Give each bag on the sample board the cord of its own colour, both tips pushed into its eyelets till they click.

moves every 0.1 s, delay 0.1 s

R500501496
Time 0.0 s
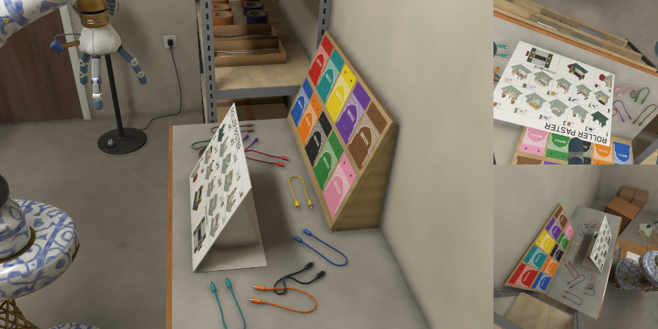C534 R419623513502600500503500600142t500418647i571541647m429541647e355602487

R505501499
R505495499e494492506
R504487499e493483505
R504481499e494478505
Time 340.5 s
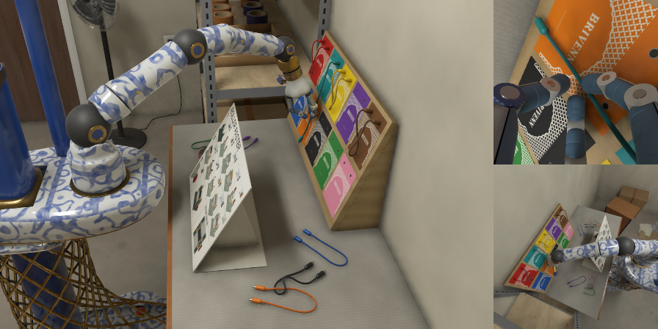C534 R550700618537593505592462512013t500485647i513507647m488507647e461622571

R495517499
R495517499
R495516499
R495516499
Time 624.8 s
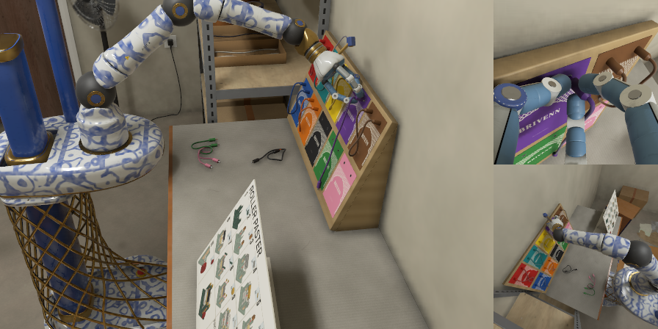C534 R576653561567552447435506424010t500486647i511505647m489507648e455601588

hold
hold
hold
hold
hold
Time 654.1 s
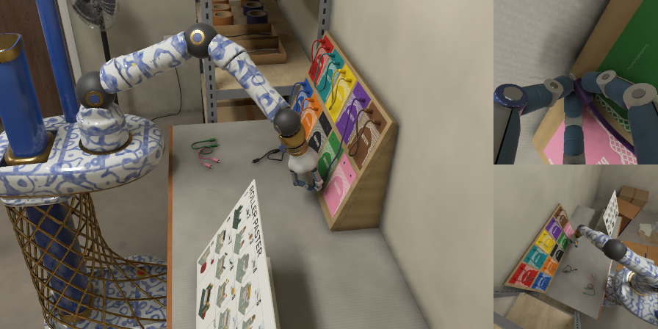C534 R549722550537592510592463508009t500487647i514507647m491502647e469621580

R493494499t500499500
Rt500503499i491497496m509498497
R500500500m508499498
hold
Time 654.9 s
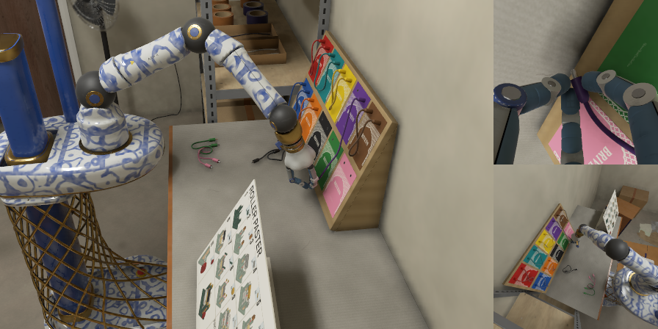C534 R547720549536593510592463508010t500486647i514507648m492499647e467618581

R507505501
R514510501
R514509501
R510505502
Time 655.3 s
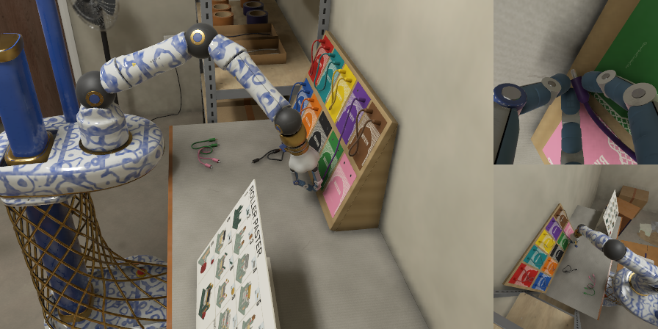C534 R551723550536593510593463508010t500486647i514507648m492499647e469622580

R505502501
hold
hold
hold
Rt500497499i501503498m491505500
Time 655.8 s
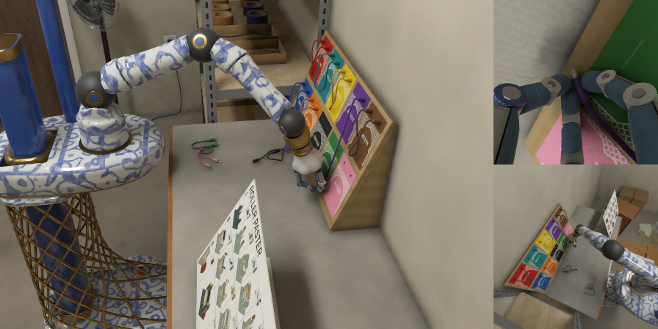C534 R553724550536593510592463508010t500486647i514507648m492499647e470624580

Ri502505497
Ri503507498m491505500
Rt500499500i503505499m492505500
Ri502504501m498501500
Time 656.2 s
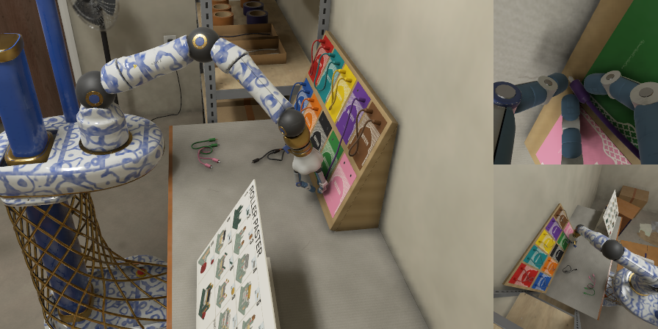C534 R553724550536593510592463508018t500483646i515510645m484503647e470624580

Ri501502504m501500501
Ri496497502
Ri493494501m502499500
Ri495494501
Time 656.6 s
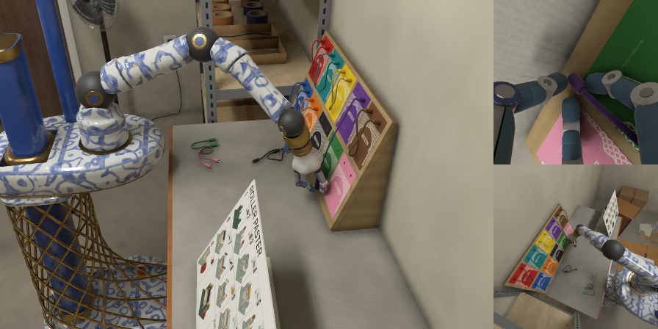C534 R553723550536593510592463509020t500483647i515510646m482504648e470624580

Ri498496502
R500500500i503499501
Rt500501500i506502499
Rt500502500i509505499
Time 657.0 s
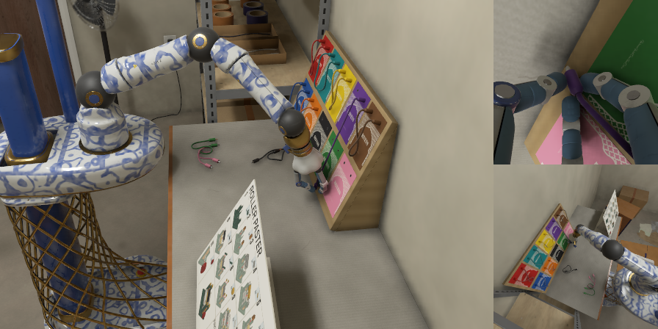C534 R553724550536593510592463508016t500482647i512506648m483504647e470624580

Rt500503500i508507499
Rt500501500i507508498
Rt500499500i503508499
Ri499507501
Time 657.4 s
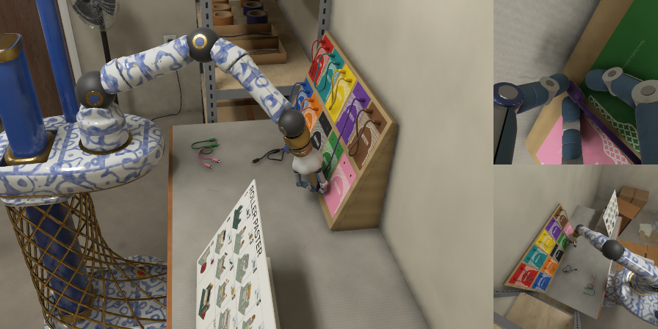C534 R553724550536593510592463508020t500484647i519509645m483504647e470624580

Ri494505503
Ri487501501
Ri487501501
Ri488500500
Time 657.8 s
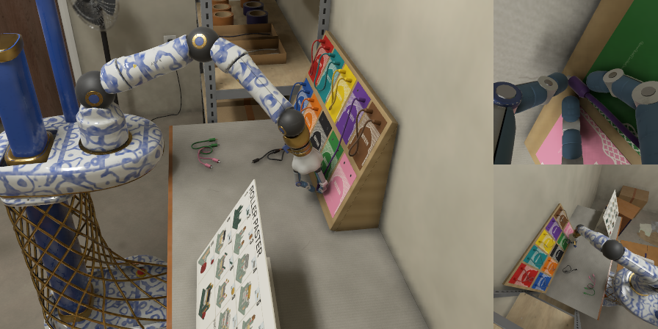C534 R553723550536593510592463509019t500483647i515510646m483504647e470624580

Ri495500501m501499500
Ri504500502
Ri514501502m502498500
Rt500500499i514498499
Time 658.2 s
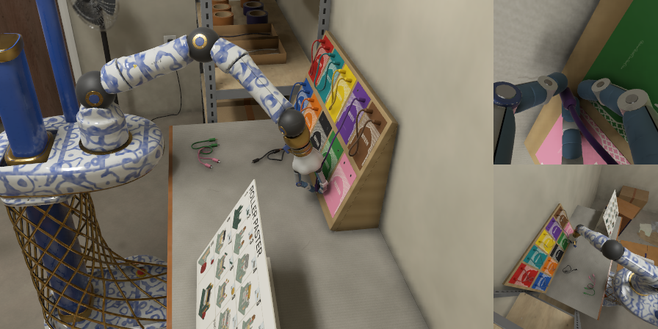C534 R553724550536593510592463509013t500483647i506508646m483504648e470624580

Ri513498499m502498500
Rt500501499i508501499
Rt500502499i499503500
Rt500503500i495503501m501499499
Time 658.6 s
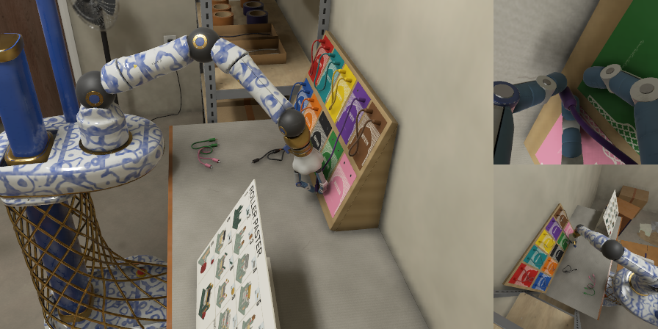C534 R553724550536593510592463508021t500482646i521505646m484503648e470625580

Rm500499498
Rt500503501i493502501m500499497
hold
hold
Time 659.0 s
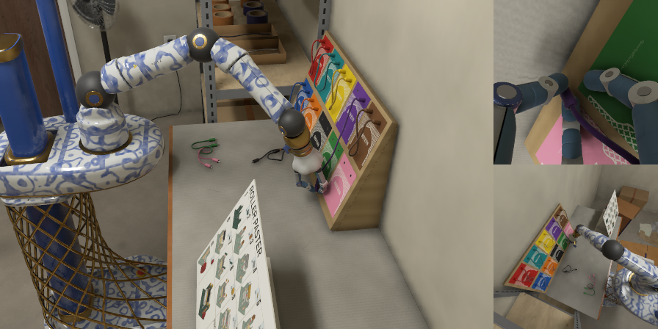C534 R553724550536593510592463509018t500484647i516507647m484503647e470624580

hold
hold
hold
hold
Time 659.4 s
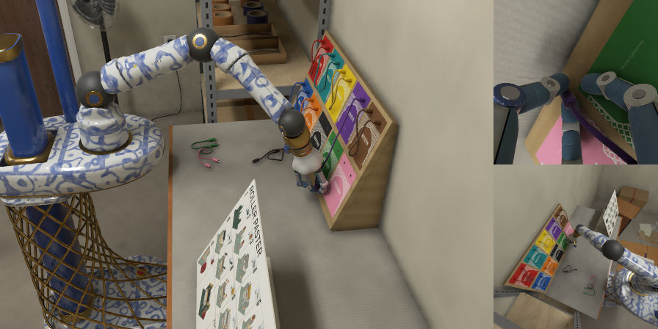C534 R553724550536593510592463509016t500484648i513507647m483503646e470624580

hold
hold
hold
hold
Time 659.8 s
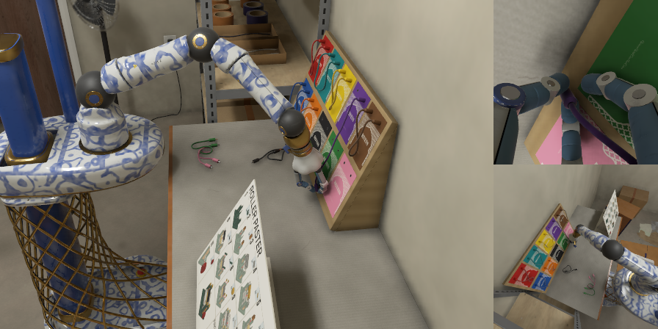C534 R553724550536593510592463509016t500484648i512507647m483503646e470624580

hold
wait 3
R501498499
R502497498
R502497497
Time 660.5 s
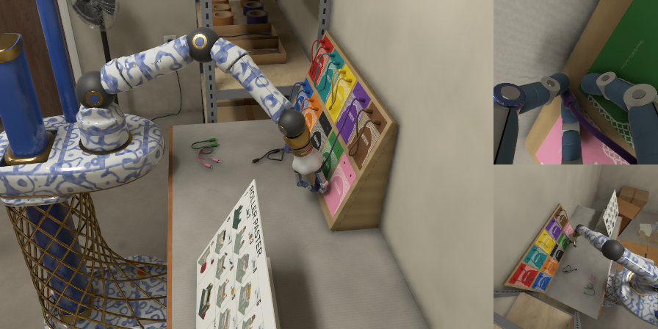C534 R553723550536593510592463509016t500484648i512508647m483503646e470624580

R502497497
R501498496
R501500496
R500502496
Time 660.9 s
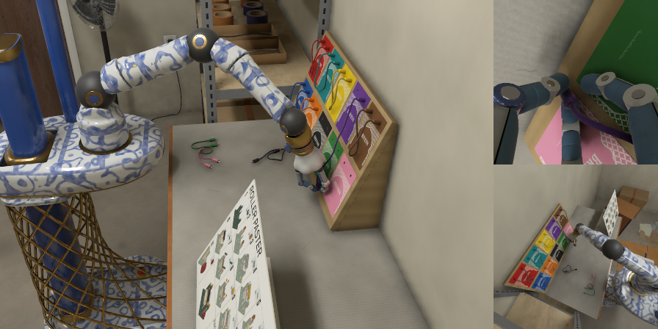C534 R554722549536593510592463509015t500484648i512507647m483503646e470624579

R500503497t500498499i504502500m501500502
Rt500496498i507503500m503499503
Rt500495497i509504500m505498502
Rt500497498i509505501m504499501
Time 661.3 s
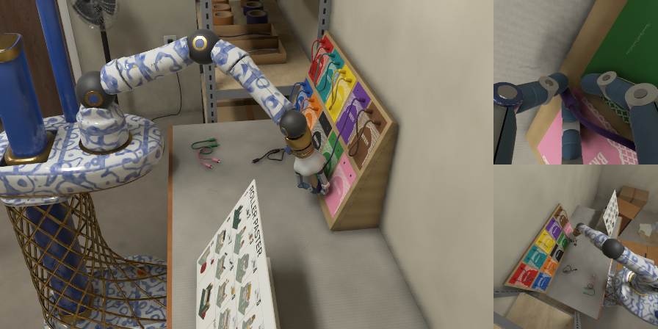C534 R554723547536593510592463508018t500483647i514507646m483504648e471625578

Rt500501500i507506502m500500499
Rt500503501i504506503
Rt500503502i499505504
Rt500503501i493504502m497500498
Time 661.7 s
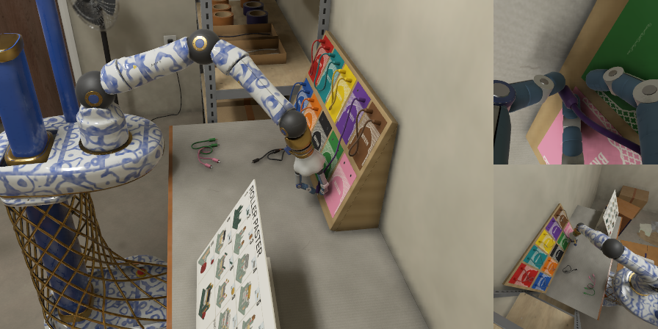C534 R554723547536593510592463508021t500481646i519509646m485503649e471625578

Rt500504501i489504501
Ri489505500m497499497
Rt500503500m499499498
Rt500482500i499507500m501499499
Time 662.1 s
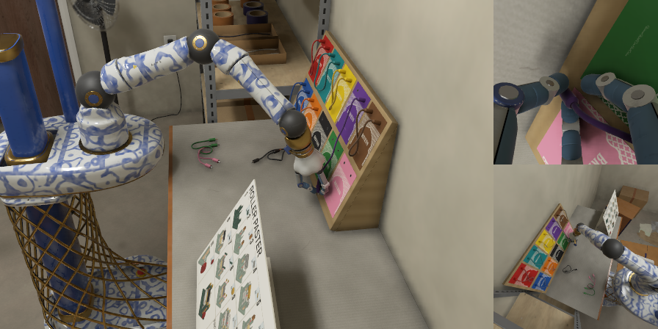C534 R554723548536593510592463509015t500484647i510508647m482503647e470625578

Rt500489496i507507500m504499501
Rt500489496i509506499m504499502
Rt500487499i511503499m502500502
Rt500489502i515503501
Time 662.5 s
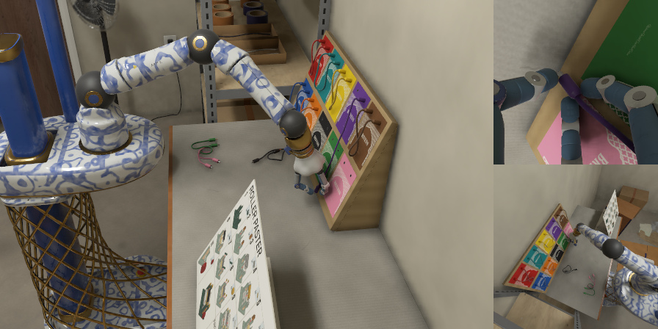C534 R554723547536593510592463508022t500473644i510509645m484503647e470625578

Rt500494502i517502504m500501500
Ri511501505
Ri498499503m499500500
Ri488500502
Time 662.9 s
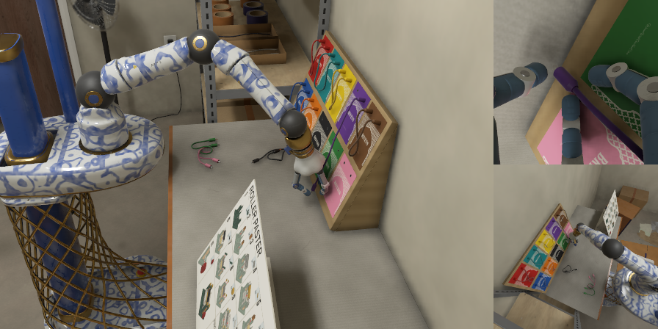C534 R554723547536593510592463509037t500463646i525508646m485503648e470625578

Ri485505501
Ri481508499
Ri483509497
Ri489511497
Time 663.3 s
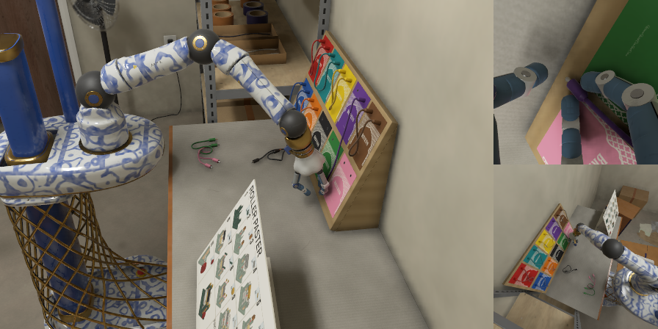C534 R554723548536593510592463509028t500463646i511507647m484503648e470625578

Ri500511497m502501499
R502497499i507508499m505501498
R502493500i511502499m508502497
R503491501i517498501m509502497
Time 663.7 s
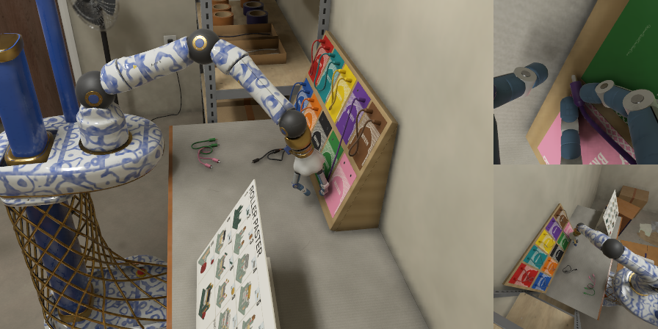C534 R554722547536593510592463509029t500463646i506511643m482503648e470625578

R504491501i522496503m508500498
R503491500i513496504m500500501
R502493500i498499502m496501501
R500499501t500501500i490501500m495503501
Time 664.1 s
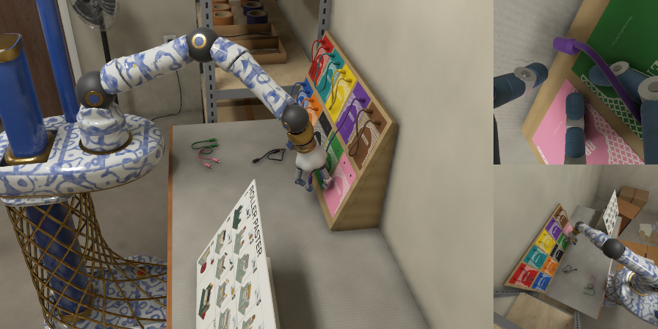C534 R555719548536593510592463509034t500463646i527508646m490505646e470624578

R498504501i489501499
R497507501i489501499
R497508500
R497508500i498500500
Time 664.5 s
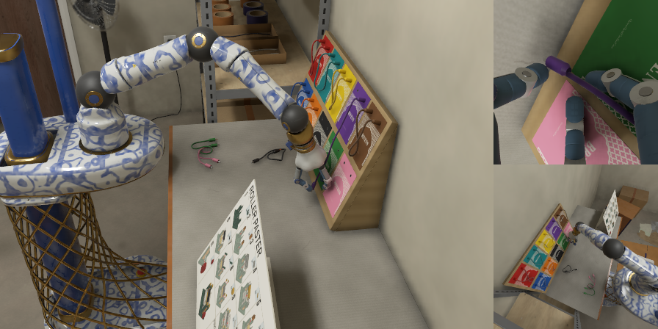C534 R554720548536593510592463508031t500464646i515509646m486507647e470624578

R498506500i502499501
Ri503500501
hold
hold
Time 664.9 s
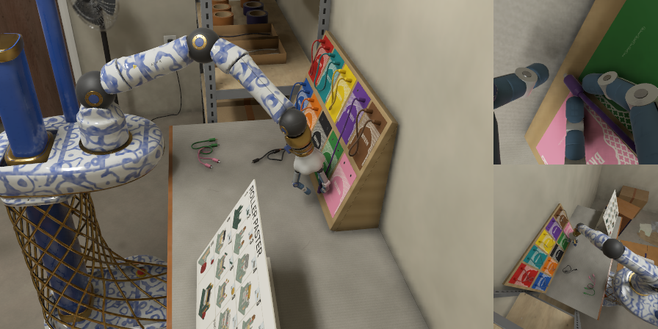C534 R554722548536593510592463509029t500464646i514508647m485507647e470624578

Ri502501500
Ri503501500
Ri503501500
Ri503502500
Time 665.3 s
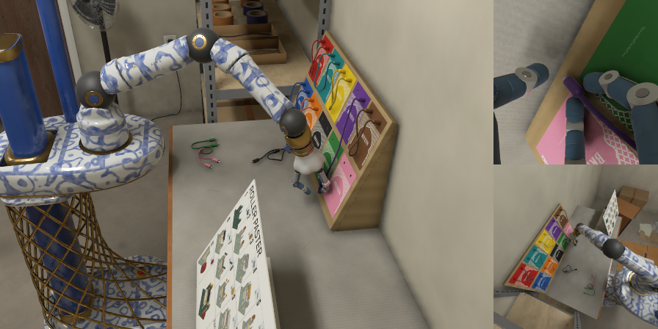C534 R554722548536593510592463508030t500464646i515508646m485507647e470624578

hold
Ri500502501
Ri499501501
Ri497501502
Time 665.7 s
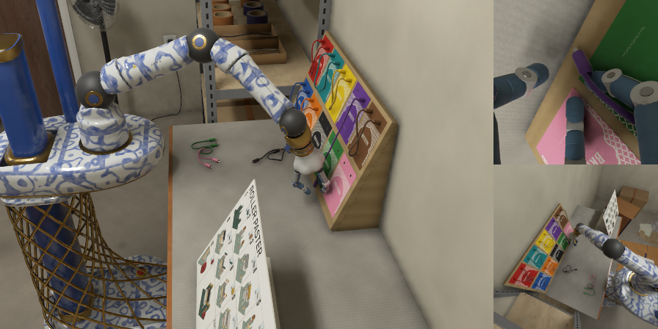C534 R554722548536593510592463508032t500464646i517509646m485507647e470624578

Ri496501502
Ri495501501
R500501500
Ri498502499
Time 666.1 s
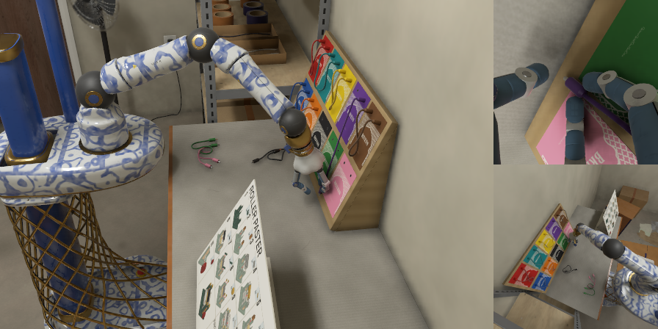C534 R553722548536593510592463509029t500464646i513508648m485507647e470624578

Ri502503498
Ri507505498
Ri509505498
Ri511504499
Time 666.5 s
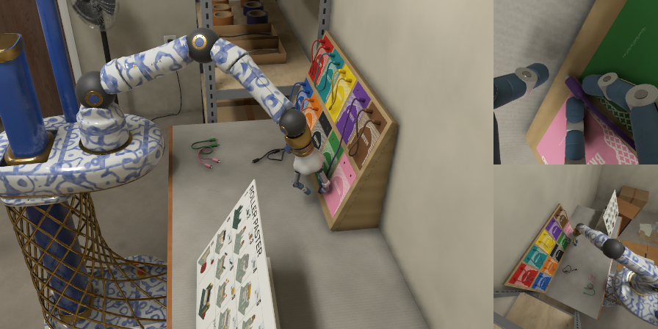C534 R553722548536593510592463508030t500464646i513509646m485507647e470624578

Ri509502502
Ri503499504
Ri491494501
Ri490496501
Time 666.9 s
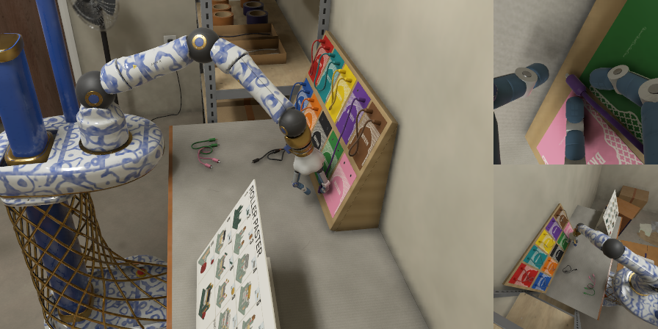C534 R553722548536593510592463508035t500464646i522510646m485507647e470624578

Ri489498501
Ri497501500m500501500
Ri501501500
Ri503501499
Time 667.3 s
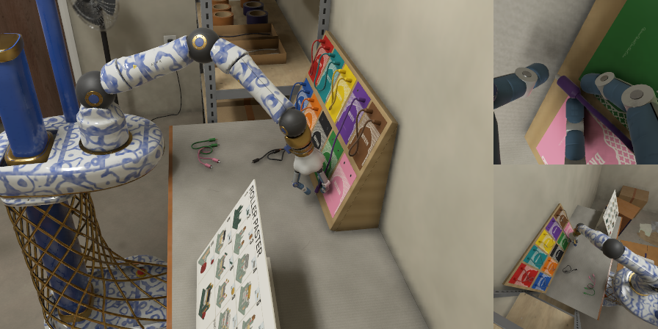C534 R554722548536593510592463508028t500464646i512507647m485508647e470624578

Ri503501500
Rm499502500
Rm499501500
hold
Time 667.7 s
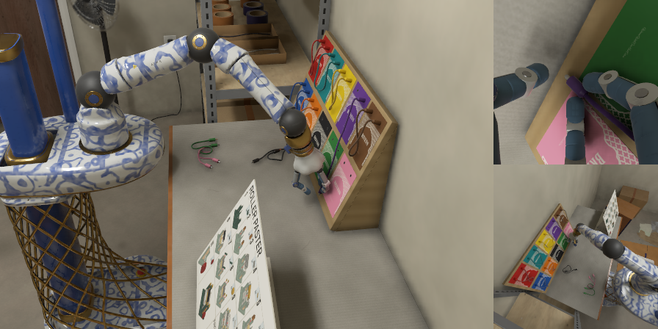C534 R553722548536593510592463508030t500464646i514508647m485508647e470624578

hold
Rm499501501
hold
hold
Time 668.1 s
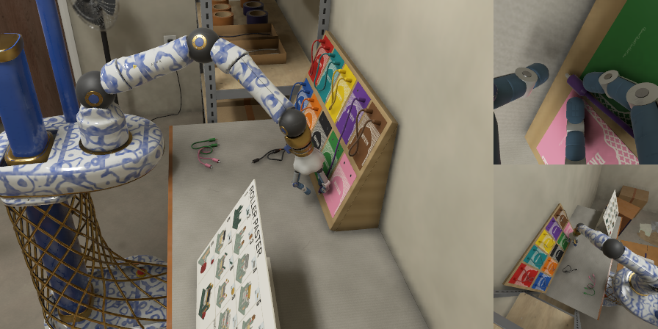C534 R553722548536593510592463508031t500464646i515508647m485508646e470624578

Rm499502501
hold
hold
Rt500502500
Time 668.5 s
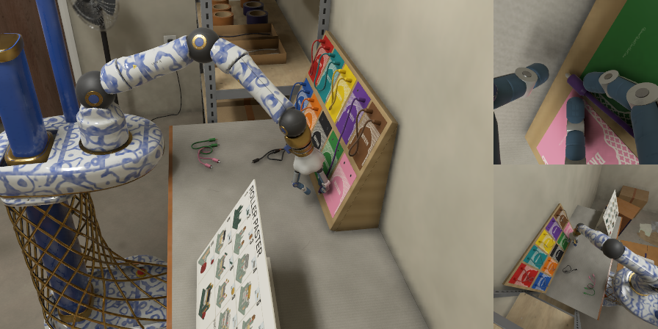C534 R553722548536593510592463508031t500464646i515508647m485508647e470624578

Rt500517500m500501500
hold
hold
Rm499501500
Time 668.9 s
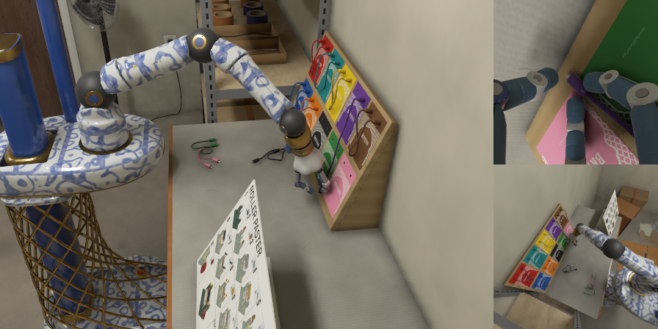C534 R553722548536593510592463508022t500477647i515508647m485508647e470624578

hold
hold
Rm499502501
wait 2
R499501502494497499500m499502501e499500513
R499502503489495499500
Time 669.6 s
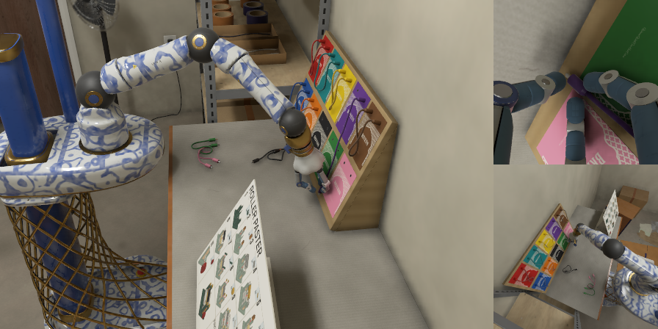C534 R553722548536593510592463508020t500481646i515508647m485508647e470624578

R500502504492497499500
R502502502m500501501
R504501500499500500500m501502501
R504502501i500501500m501503501
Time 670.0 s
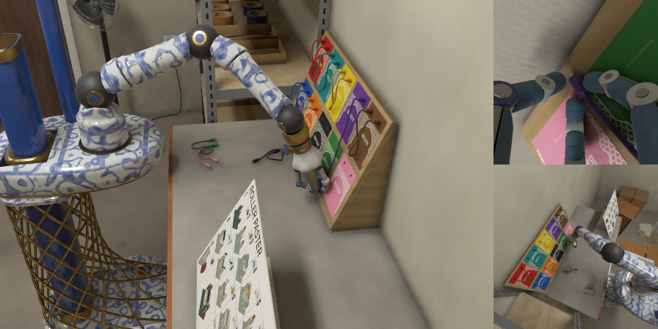C534 R553723549538593502591462516020t500481646i515508647m485508647e470624584

Ri499503500m501505501
Ri499506500m501508500
Ri499508500m500510500
Ri499510501m500513501
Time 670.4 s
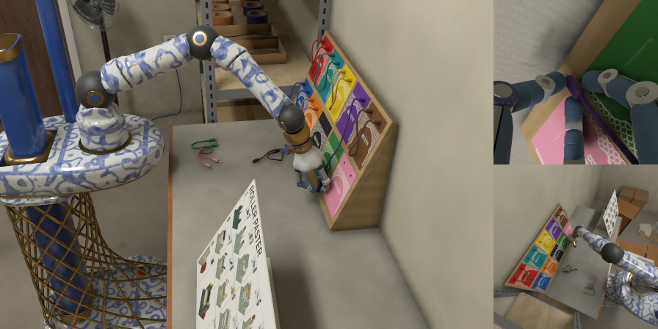C534 R554723549538593501591463516018t500481646i515507646m486506646e470625584

Ri499511501m499514501
hold
hold
hold
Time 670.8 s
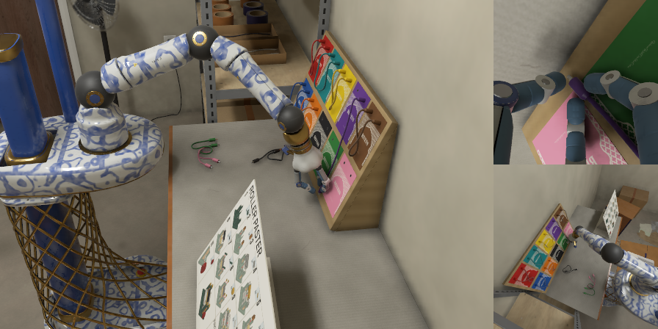C534 R553723549537593501591463516020t500481646i515509646m485509645e470625584

hold
hold
hold
hold
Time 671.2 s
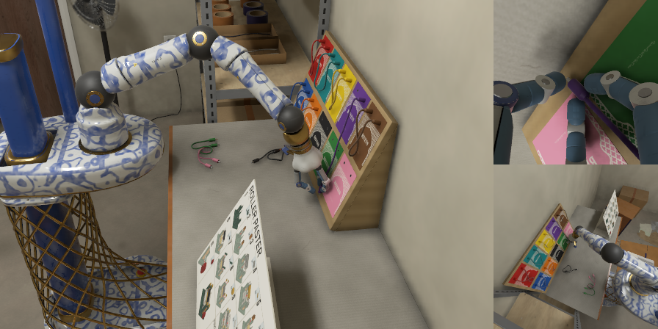C534 R553723549537593501591463516020t500481646i515509646m485509645e470625584

hold
hold
hold
hold
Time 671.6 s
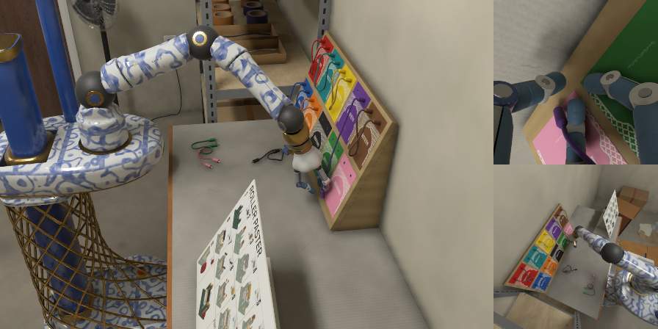C534 R553723549537593501591463516020t500481646i515509646m485509645e470625584

hold
hold
hold
hold
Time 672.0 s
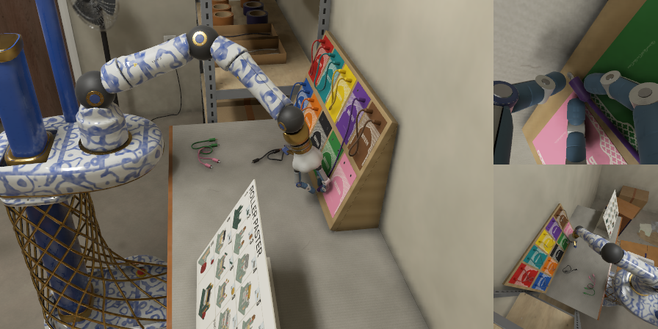C534 R553723549537593501591463516020t500481646i515509646m485509645e470625584

hold
hold
hold
hold
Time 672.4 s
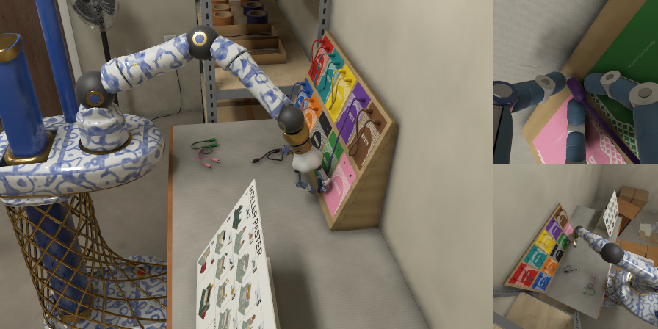C534 R553723549537593501591463516020t500481646i515509646m485509645e470625584

hold
hold
hold
hold
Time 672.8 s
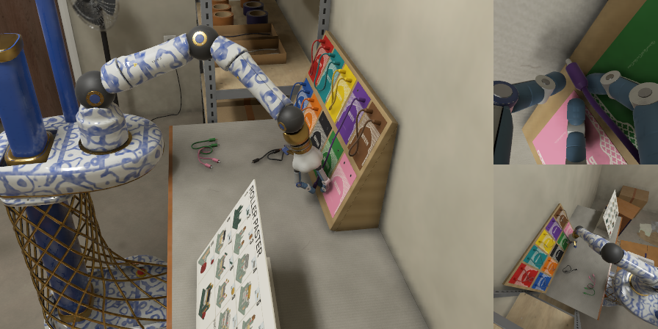C534 R553723549537593501591463516020t500481646i515509646m485509645e470625584

hold
hold
hold
hold
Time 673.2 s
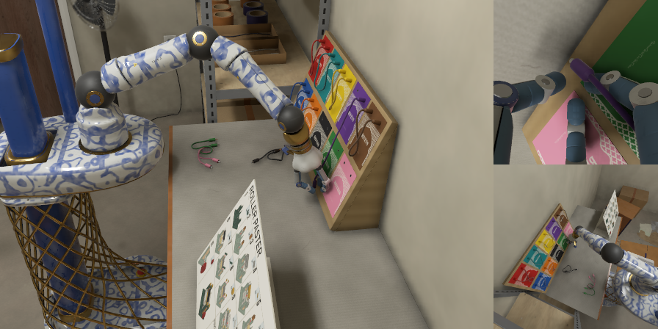C534 R553723549537593501591463516020t500481646i515509646m485509645e470625584

hold
hold
hold
hold
